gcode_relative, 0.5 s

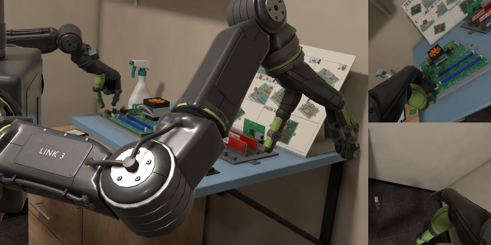R 537 -241 994, 0 0 -100, 100 0 0, 96, tips 15 -12 123, 21 106 124, 4 106 125, -13 107 122, -28 104 102. L 237 554 840, 6 3 -100, -86 -51 -6, 11, tips 15 -28 124, 15 -66 125, 6 -43 74, -10 -40 66, -21 -39 60. Base. Camera 232 -997 1253, 14 95 -28, 99 -13 7

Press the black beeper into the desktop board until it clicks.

T1 G91 G1 X-0.3 Y-0.7 Z0.0
T2 G91 G1 X-2.2 Y0.8 Z-14.3 A0.0 B0.0 C0.0 S11.2
